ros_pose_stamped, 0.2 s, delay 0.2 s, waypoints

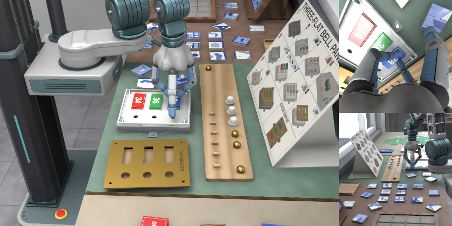R 380 -200 53, 0 1 -100, 100 1 0, 12, tips 0 -15 155, 97 0 156, 0 16 155, -97 0 156. Base. Camera 457 -1209 725, -7 80 -59, 100 7 -3
pose: {position: {x: 0.3804, y: -0.2005, z: 0.0534}, orientation: {x: -0.703, y: -0.711, z: -0.002, w: 0.002}}
gripper: {position: 0.0115}
thumb: {thumb_x: 0.0000, thumb_y: -0.0146, thumb_z: 0.1555}
index: {index_x: 0.0975, index_y: 0.0000, index_z: 0.1556}
middle: {middle_x: 0.0000, middle_y: 0.0159, middle_z: 0.1553}
ring: {ring_x: -0.0973, ring_y: 0.0000, ring_z: 0.1561}
base: {forward: 0.0000, left: 0.0000, turn_left: 0.000}

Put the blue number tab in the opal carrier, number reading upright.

pose: {position: {x: 0.3789, y: -0.2014, z: 0.0487}, orientation: {x: -0.698, y: -0.716, z: 0.001, w: 0.002}}
gripper: {position: 0.0000}
thumb: {thumb_x: 0.0000, thumb_y: -0.0107, thumb_z: 0.1535}
index: {index_x: 0.0976, index_y: 0.0000, index_z: 0.1556}
middle: {middle_x: 0.0000, middle_y: 0.0090, middle_z: 0.1521}
ring: {ring_x: -0.0968, ring_y: 0.0000, ring_z: 0.1563}
base: {forward: 0.0001, left: 0.0000, turn_left: -0.001}
